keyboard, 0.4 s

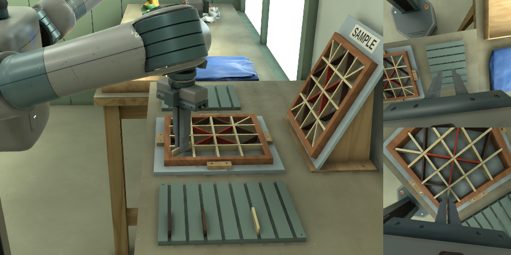R -22 567 1078, 0 100 0, 74 0 -67, 5. L 9 446 1501, 0 100 0, -4 0 100, 30. Camera 602, 0 43 90, 100 0 0

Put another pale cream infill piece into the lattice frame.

R> f6 w1 x5
